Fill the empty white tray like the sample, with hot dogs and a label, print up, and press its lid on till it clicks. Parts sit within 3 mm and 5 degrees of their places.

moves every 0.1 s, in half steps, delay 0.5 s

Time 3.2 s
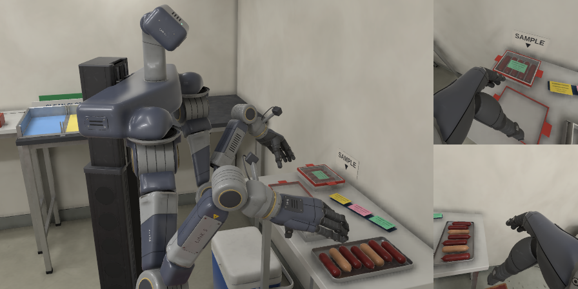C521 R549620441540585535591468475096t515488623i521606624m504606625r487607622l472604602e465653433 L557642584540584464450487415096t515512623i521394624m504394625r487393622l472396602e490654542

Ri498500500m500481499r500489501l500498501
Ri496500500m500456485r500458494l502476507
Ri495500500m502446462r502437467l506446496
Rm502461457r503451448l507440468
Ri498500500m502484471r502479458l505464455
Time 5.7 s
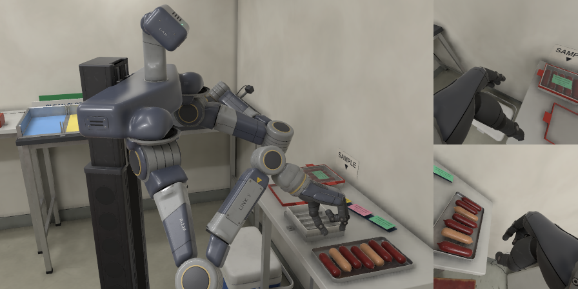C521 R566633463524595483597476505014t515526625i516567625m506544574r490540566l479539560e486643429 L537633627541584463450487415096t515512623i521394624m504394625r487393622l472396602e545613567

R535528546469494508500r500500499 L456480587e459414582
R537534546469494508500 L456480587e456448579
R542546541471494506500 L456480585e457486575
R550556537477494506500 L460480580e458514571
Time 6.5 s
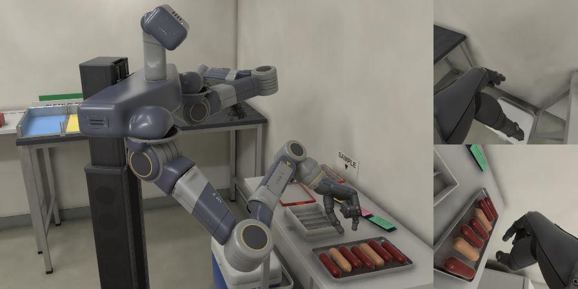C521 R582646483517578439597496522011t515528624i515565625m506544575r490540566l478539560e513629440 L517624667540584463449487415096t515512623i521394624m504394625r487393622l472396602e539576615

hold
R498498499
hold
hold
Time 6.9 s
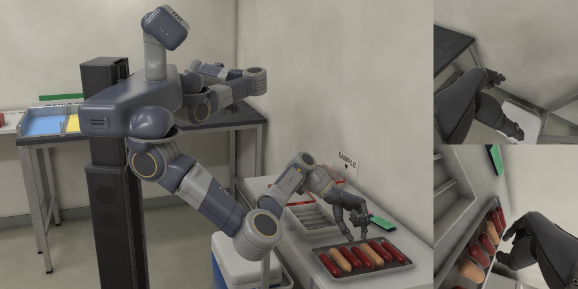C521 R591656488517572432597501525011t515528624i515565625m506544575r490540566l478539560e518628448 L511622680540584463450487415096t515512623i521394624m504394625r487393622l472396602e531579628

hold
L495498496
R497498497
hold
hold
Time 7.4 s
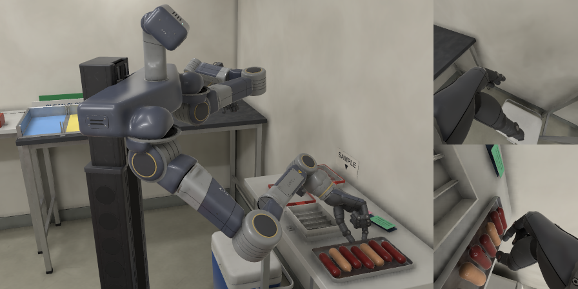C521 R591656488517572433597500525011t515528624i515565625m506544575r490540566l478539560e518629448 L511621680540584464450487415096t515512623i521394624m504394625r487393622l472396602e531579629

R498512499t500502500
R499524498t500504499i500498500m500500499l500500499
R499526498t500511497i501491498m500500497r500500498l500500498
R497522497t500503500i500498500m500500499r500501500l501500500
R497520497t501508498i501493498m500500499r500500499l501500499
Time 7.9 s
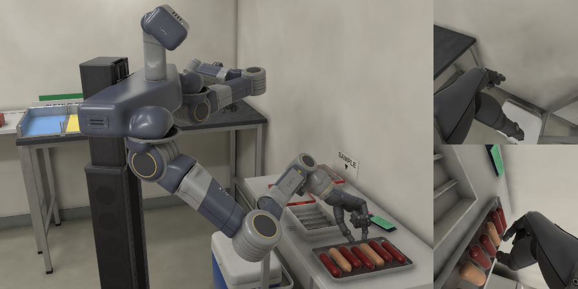C521 R591656488517572433597500525011t515528624i515565625m506544575r490540566l478539560e518629448 L510621680540584464450487415096t515512623i521394624m504394625r487393622l472396602e531579629

R499514498t499494501i499504501m500500502r500500501l500500501
R499506498
Rt499493502i499505502r500500501
hold
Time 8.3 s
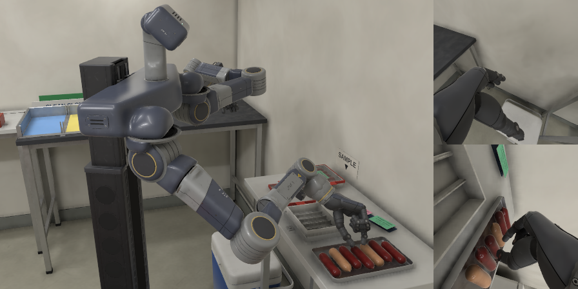C521 R591661488517572433597500525002t515535623i516560624m506544573r490540565l478539559e516631448 L510621680540584464450487415096t515512623i521394624m504394625r487393622l472396602e531579629

hold
R498500499t501500500i500499499
R502502501t501495500i500503500
R504502501t501494500i500504500
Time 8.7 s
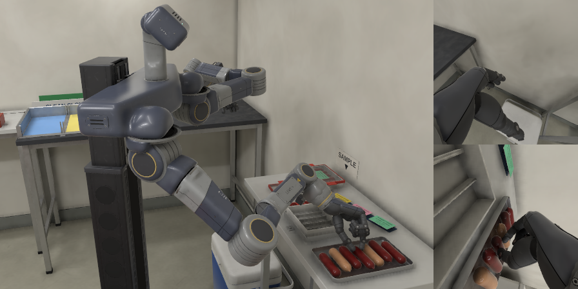C521 R591664487517572433597500525007t515532624i515563625m506544574r490540566l478539560e516632449 L510621680540584464450487415096t515512623i521394624m504394625r487393622l472396602e531579629

Rt501493500
R499500498
R493500496
R487500496
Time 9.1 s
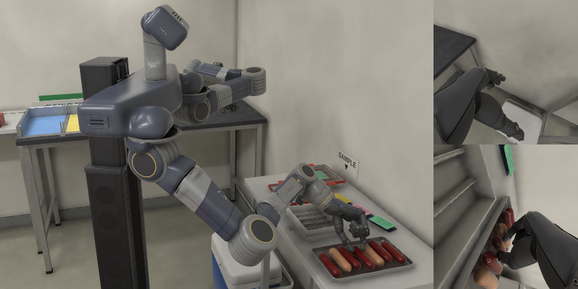C521 R591664487517572433597500525008t514530625i515564626m506544574r490540566l478539560e516632449 L510621680540584464450487415096t515512623i521394624m504394625r487393622l472396602e531579629

R488500497t501500500
R492500498t500502500
R497504497500502500500
R499508498t500502500
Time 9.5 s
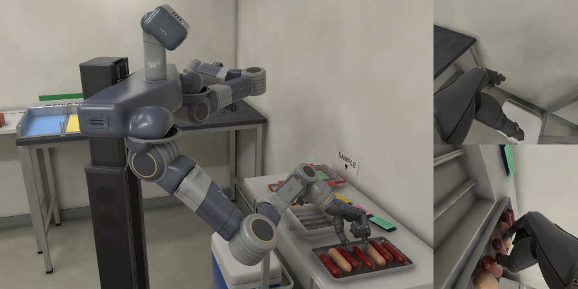C521 R592664488517572433597500525017t515524624i515567626m506544575r490540566l478539560e516632449 L510621680540584464450487415096t515512623i521394624m504394625r487393622l472396602e531579629

R499508498
R498506499
R498504499
hold
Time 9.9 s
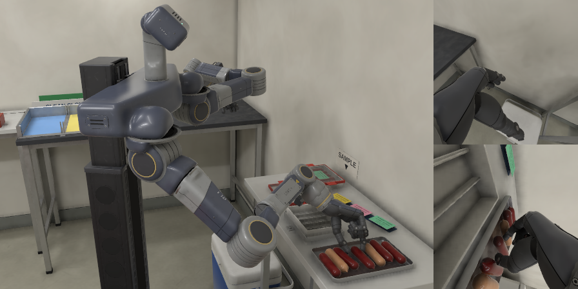C521 R590665487517572433597500525016t515524624i515568626m506544575r490540566l478539560e515633448 L510621680540584464450487415096t515512623i521394624m504394625r487393622l472396602e531579629

hold
hold
hold
Rt499503500i500495500
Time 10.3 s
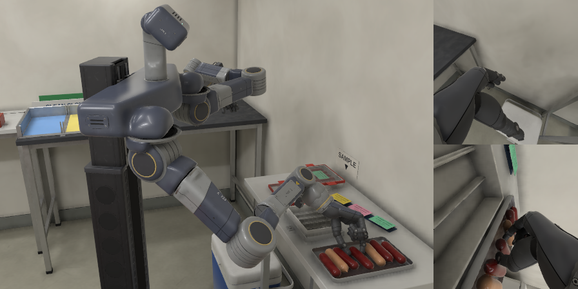C521 R590666487516572433597500524015t516526624i515568626m506544575r490540566l478539560e515634449 L510621680540584464450487415096t515512623i521394624m504394625r487393622l472396602e531579629

Rt499504500i500494500
Rt500504500i500494500
Rt500502500i500496499
Rt501508498i501492497m500500498r500500499l501500498
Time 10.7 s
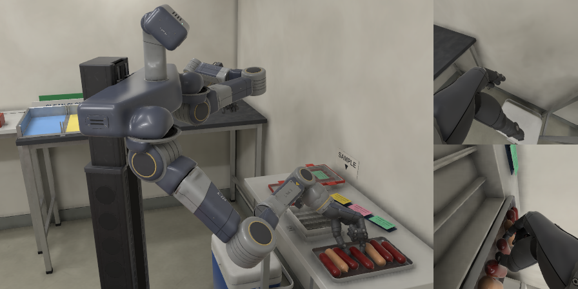C521 R590667487517572433597500524015t516526624i515568626m506544575r490540566l478539560e515634449 L510621680540584464450487415096t515512623i521394624m504394625r487393622l472396602e531579629

Rt501513496i502487495m500500497r500500497
R497496497t501515496i502486496m500500497l501500497
R497480497m500500497r500500497
R498464499m500500497r500500497l501500497e512482495
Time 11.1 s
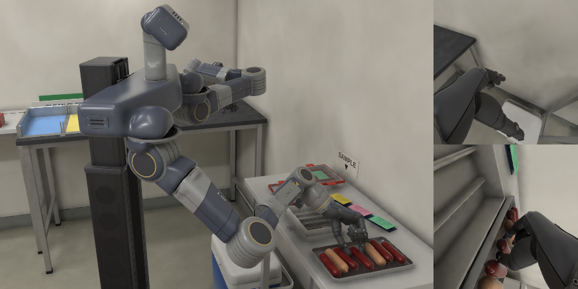C521 R590667487517572433597500524011t515528625i515564626m506544574r490540566l478539560e515634449 L510621680540584464450487415096t515512623i521394624m504394625r487393622l472396602e531579629

R498452499500498500500m500500497r500500497
R493448502501494502500m500500497r500500497l500500498
R488450507503484503500m500500497r500500497l500500498
R484458512503474505500
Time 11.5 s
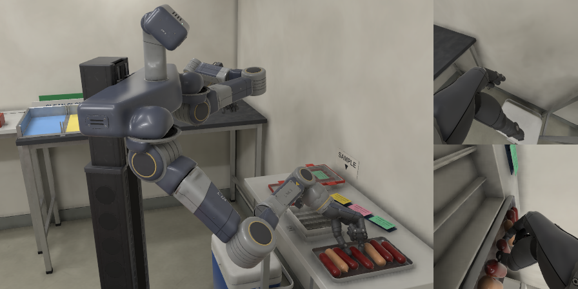C521 R590666487517572433597500524009t515529624i515562625m506544572r490540563l479539558e515634449 L510621680540584464450487415096t515512623i521394624m504394625r487393622l472396602e531579629

R479474515504468507500m500500497r500501498l500501498
R479488515504466507500
R479496515504466507500m500500497l500501499e480498469
R479500515506466508500m500501498r499501499l500501499e480498469
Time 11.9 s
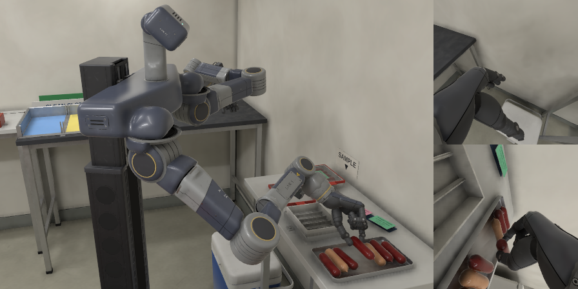C521 R590657488518572433596501526009t515529624i515562626m507544568r490540560l479539555e517630447 L510621680540584464450487415096t515512623i521394624m504394625r487393622l472396602e531579629

R479498515506466508500
R479498515506466508500
R481498515504466507500r500502499l500501499
R481500515504466507500
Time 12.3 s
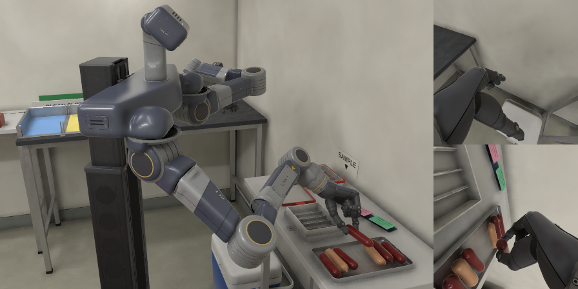C521 R586651491529575441588504548009t515529624i515562626m507544565r491540557l479540552e514629441 L510621680540584464450487415096t515512623i521394624m504394625r487393622l472396602e531579629

R481498515506466508500
R480498513506466508500
R480498513504466507500e487490480
R482498513504466507500e490488483
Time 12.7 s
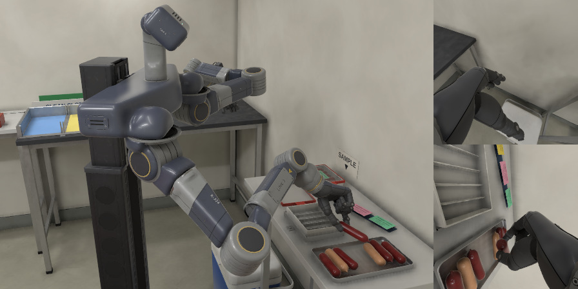C521 R582651495538579453572507569010t515529624i515562626m507545563r490541557l478541551e510629435 L510621680540584464450487415096t515512623i521394624m504394625r487393622l472396602e531579629

R482500513506466508500e493490488
R482500513506466508500
R481498515504466507500
R483498516504466507500
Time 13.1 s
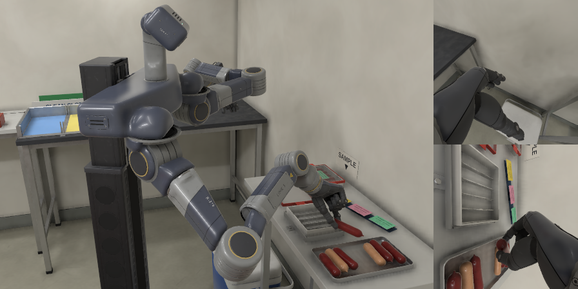C521 R579651499544583466551508586010t515529624i515562626m507545563r490543556l478542551e506628431 L510621680540584464450487415096t515512623i521394624m504394625r487393622l472396602e531579629

R483498514506466508500
R482498513506466508500
R482498513504466507500
R483500514504468507500
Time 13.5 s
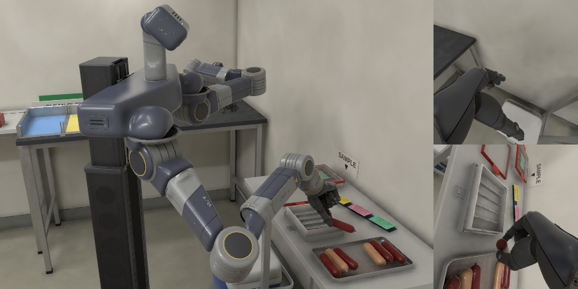C521 R575651503546587481526507596010t515529624i515562626m507545563r490543556l478542551e504626427 L510621680540584464450487415096t515512623i521394624m504394625r487393622l472396602e531579629

R485498514505470506500
R486498511505474506500e512494508
R490498505503486503500
hold
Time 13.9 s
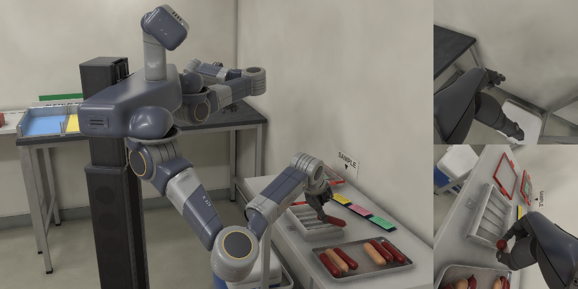C521 R571651508543590498496504600010t515529624i515562626m507545563r490543556l478542551e505626428 L510621680540584464450487415096t515512623i521394624m504394625r487393622l472396602e531579629

R496500499500500500500
hold
hold
hold
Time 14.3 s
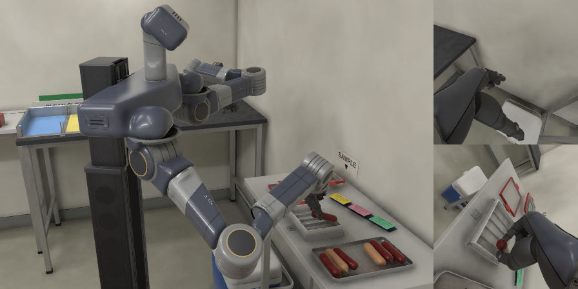C521 R568651512538592510475500597010t515529624i515562626m507545563r490543556l478542551e507625429 L510621680540584464450487415096t515512623i521394624m504394625r487393622l472396602e531579629

R499500498
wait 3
R498512499498506499500
R499524502494512498500
R498528499496510499500
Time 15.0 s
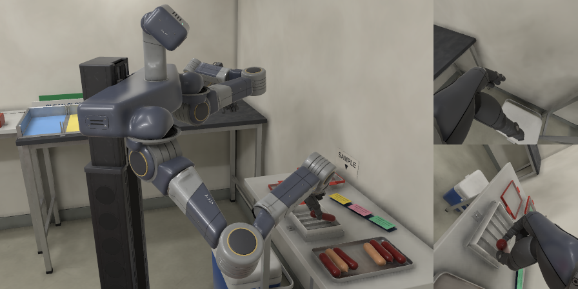C521 R568652512538592510475500597010t515529624i515562626m507545563r490543556l478542551e507625429 L510621680540584464450487415096t515512623i521394624m504394625r487393622l472396602e531579629

R498526499
R498522499
R496514499
hold
R499500498
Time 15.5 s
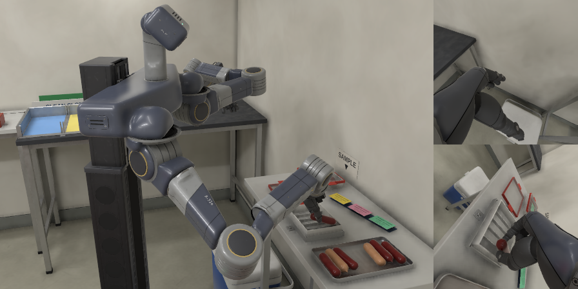C521 R568655512539592505480503598010t515529624i515562626m507545563r490543556l478542551e506627430 L510621680540584464450487415096t515512623i521394624m504394625r487393622l472396602e531579629

hold
R498498499
Rt501511497i501490497
Rt500504499i500497499
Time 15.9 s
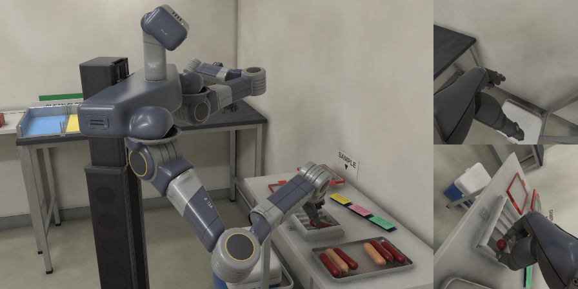C521 R568659512539592505481503598010t515529624i515562626m507545563r490543556l478542551e505629430 L510621680540584464450487415096t515512623i521394624m504394625r487393622l472396602e531579629

Rt500499500i500501500
Rt500498500i500502500
Rt500497500i500502500
Rt500497500i500502500
hold
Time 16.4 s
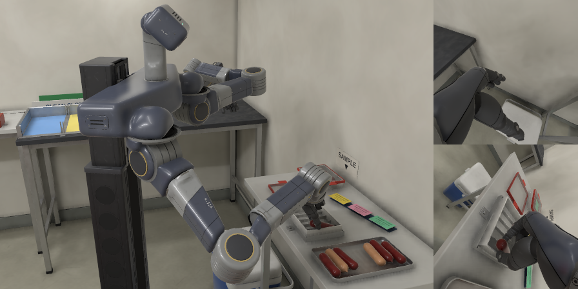C521 R568660512539592505481503598010t515529624i515563626m507545563r490543556l478542551e505629430 L510621680540584464450487415096t515512623i521394624m504394625r487393622l472396602e531579629

Rt501500500i500502500m500498503r500498504l500498504
R499496498t500501500m500499506r500499504l500499503
R499480496499504498500m500500506r500498507l501498505
R500466494499510498500m500500504l501499503
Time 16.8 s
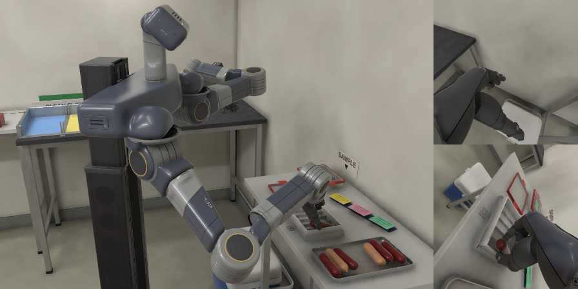C521 R568659512539592505481503598014t515526624i515566626m507545563r490543556l478542551e505629430 L510621680540584464450487415096t515512623i521394624m504394625r487393622l472396602e531579629

R501474488498520493500r500500503e498484487
R503490484495528490500m500500502r500500502l500500502
R504498480495534488500m500500502r500500502
R504498480495534488500m499500502r500500502l500500502
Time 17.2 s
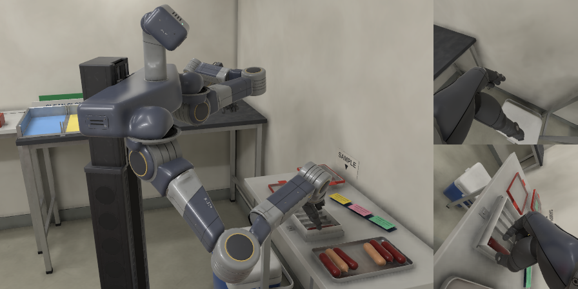C521 R568658512540592504482503598015t515526624i515568626m507544568r490541561l478540554e505628430 L510621680540584464450487415096t515512623i521394624m504394625r487393622l472396602e531579629

R504500480495534488500m499500502
R505500483495534488500m500500502r500500501l501500501
R506500481495536488500m500500502l501500501
R506500481493536488500m500500502
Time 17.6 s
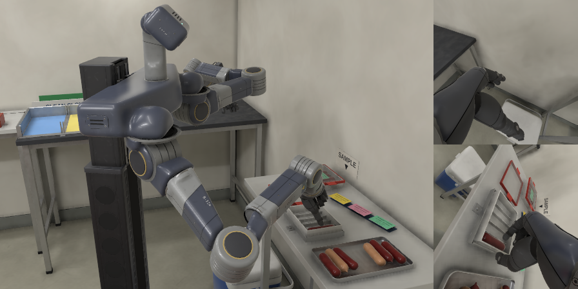C521 R569654509545589495499506600015t515526624i515568626m507544570r490541564l478539557e504626427 L510621680540584464450487415096t515512623i521394624m504394625r487393622l472396602e531579629

R506500481493534488500
R506500481495534488500
R506500481495534488500
R506500481493534488500
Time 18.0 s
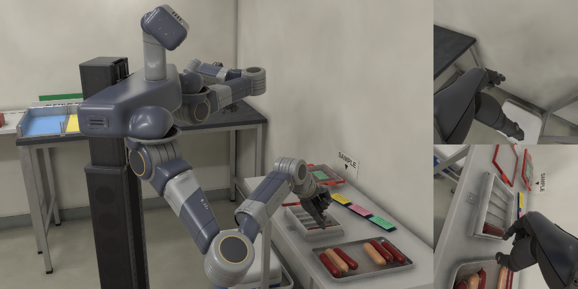C521 R571654504549585479526509596015t515526624i515568626m506543573r490541566l479539559e502628427 L510621680540584464450487415096t515512623i521394624m504394625r487393622l472396602e531579629

R505500483493534488500e515508521
R508500481495534488500e517506522
R508500479495534488500e517506526
R508502479493534488500
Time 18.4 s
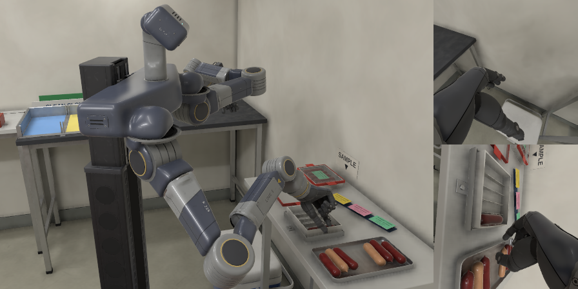C521 R573654499548579463551509585015t515526624i515568626m506543574r490541566l479539559e502632429 L510621680540584464450487415096t515512623i521394624m504394625r487393622l472396602e531579629

R509506478493534488500
R509510476495534488500
R510518474496530491500
R507522475496522493500
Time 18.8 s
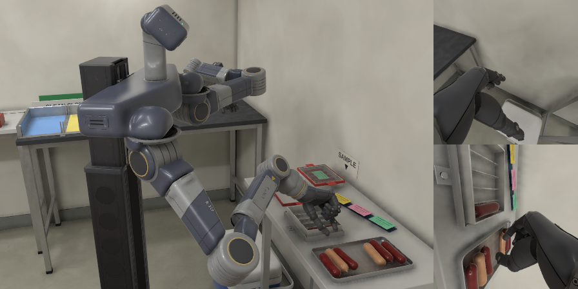C521 R575654494542572446575506566015t515526624i515568626m506543574r490541566l479539559e505635435 L510621680540584464450487415096t515512623i521394624m504394625r487393622l472396602e531579629

R504514485497512495500
R500504494
hold
hold
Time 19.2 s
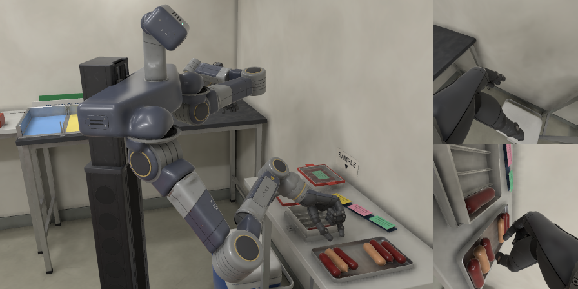C521 R577657489533567433589501545015t515526624i515568626m506543574r490541566l479539559e507637441 L510621680540584464450487415096t515512623i521394624m504394625r487393622l472396602e531579629

R505514497t500501500i500498499
R509526496
R511524499t500501500i500499500
R510516501500500500500
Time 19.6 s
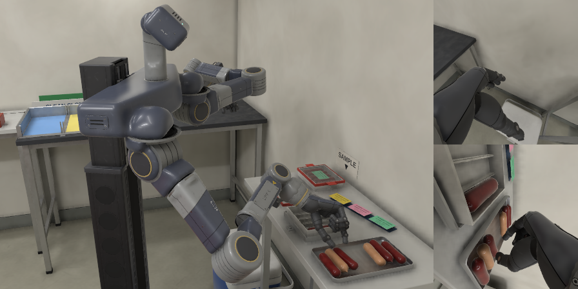C521 R578659487530566431592500540015t515526624i515568626m506543574r490541566l479539559e507638441 L510621680540584464450487415096t515512623i521394624m504394625r487393622l472396602e531579629

R508514502
R508510502t502500500e508496502
R506512502
R502512501
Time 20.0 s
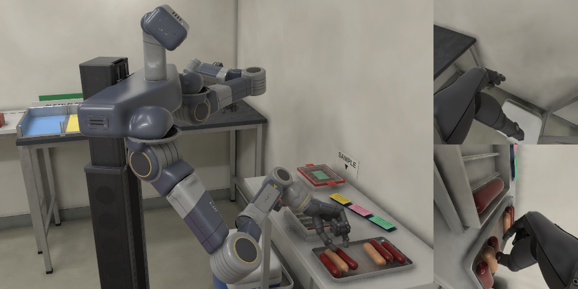C521 R579662486531565431591500540013t514527624i515567625m506543574r490541566l479539559e506639441 L510621680540584464450487415096t515512623i521394624m504394625r487393622l472396602e531579629

R498508499
Rt501499501
R497502497
Rt502498501
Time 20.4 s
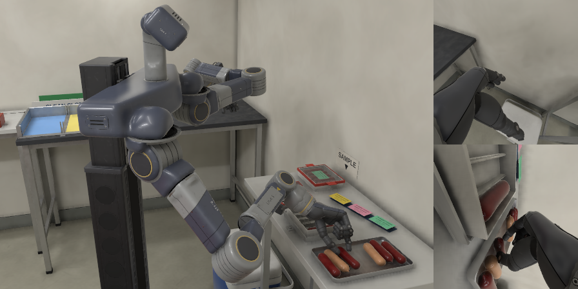C521 R582665487530566431592500540012t515528624i515567626m506543574r490541566l479539559e507639443 L510622680540584464450487415096t515512623i521394624m504394625r487393622l472396602e531580629

hold
Rt502501500i500499500
Rt501506500i500494500
hold
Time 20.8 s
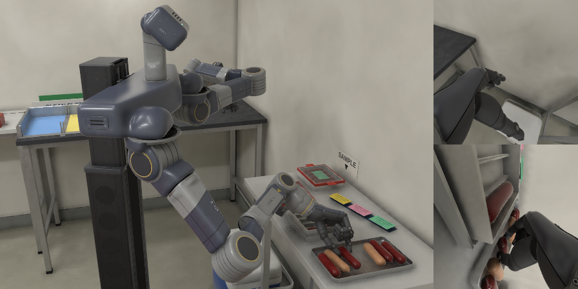C521 R582667488530566431591500540012t514528624i515567626m506543574r490541566l479539559e507639443 L510621680540584464450487415096t515512623i521394624m504394625r487393622l472396602e531580629

Rt501503499i500496499
Rt501508497i501491497m500500498r500500498l500500499
Rt502512496i502487496m500500497r500500497l500500497
Rt501508498i501492498m500500497r500500497
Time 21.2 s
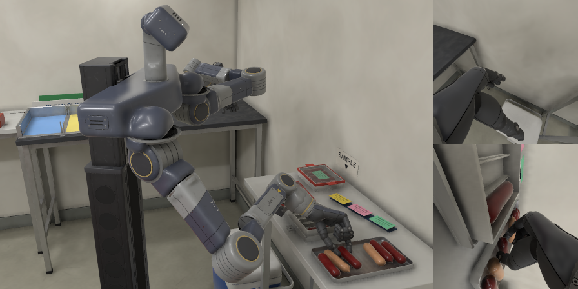C521 R582667488530566431592500540011t514529625i515567626m506543574r490541566l479539559e507639443 L510621680540584464450487415096t515512623i521394624m504394625r487393622l472396602e531580629

R498486499t501506498i501494498m500500497r500500497l501500497
R498468499m500500497r500500497
R498452499500498500500m500500497r500500497l500501498
R495444503500494500500t501506499i501495499m500500497r500500497l500501498
